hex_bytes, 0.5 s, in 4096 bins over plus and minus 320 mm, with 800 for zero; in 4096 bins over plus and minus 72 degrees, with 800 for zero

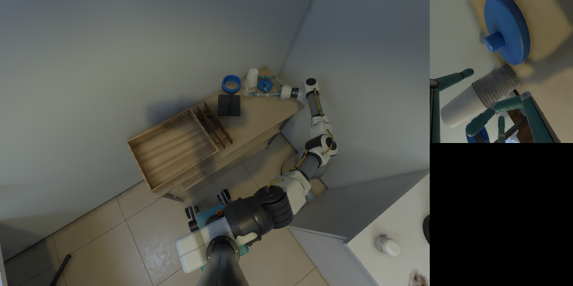R 260 926 714, -88 31 36, -19 47 -86, 115, tips 0 -72 199, -38 -22 122, -66 38 200. Base. Camera 1777, -1 93 36, 100 1 0

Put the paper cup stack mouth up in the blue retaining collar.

80080789C800800800576800800800800800800800800800800800800
